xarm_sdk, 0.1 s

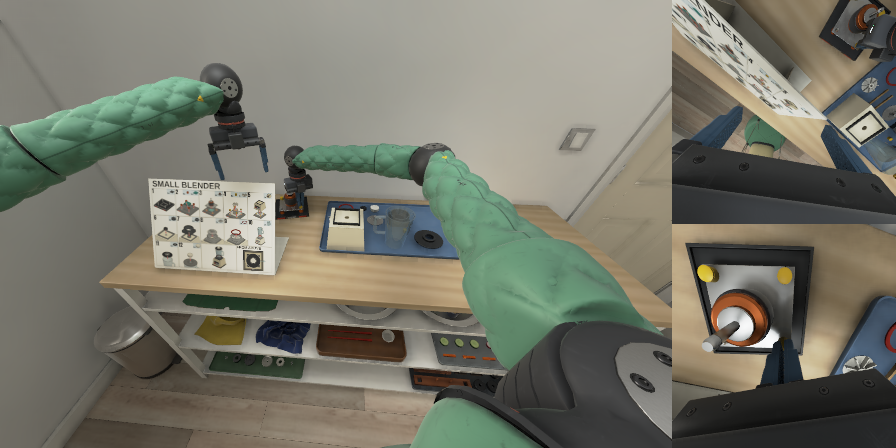R 969 -254 60, 1 0 -100, -2 -100 0, 4. L 796 -56 322, 0 0 -100, 0 -100 0, 110. Base. Camera 140 -38 597, 71 -34 -61, -42 -91 0
right.set_servo_cartesian([969.2, -254.4, 60.0, -179.8, -0.5, -1.0])
right.set_gripper_position(27)
left.set_servo_cartesian([795.6, -55.5, 321.9, -179.9, 0.0, 0.0])
left.set_gripper_position(850)
base.move(0.0, 0.0, 0.0)

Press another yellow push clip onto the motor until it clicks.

right.set_servo_cartesian([969.2, -254.9, 43.6, -180.0, -0.1, -1.0])
right.set_gripper_position(52)
left.set_servo_cartesian([797.8, -56.0, 320.7, -179.9, 0.1, 0.0])
base.move(0.1, 0.0, 0.0)
